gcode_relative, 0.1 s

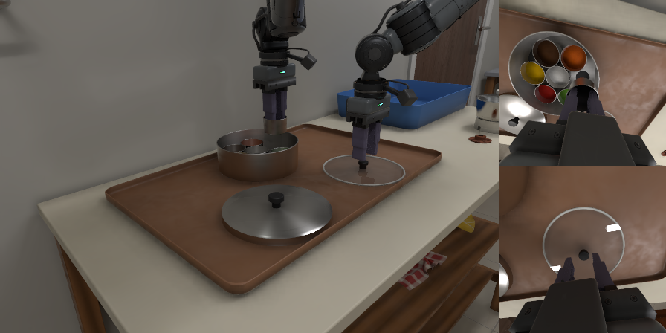R 100 -112 51, 0 0 -100, 0 -100 0, 38. L 298 -36 110, 0 0 -100, -1 -100 0, 23. Base. Camera -276 576 326, 69 -62 -37, -68 -73 -4

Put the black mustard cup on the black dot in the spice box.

T1 G91 G1 X1.4 Y-1.0 Z-2.5
T2 G91 G1 X0.2 Y0.3 Z-4.6 A0.0 B0.0 C0.0 S23.6
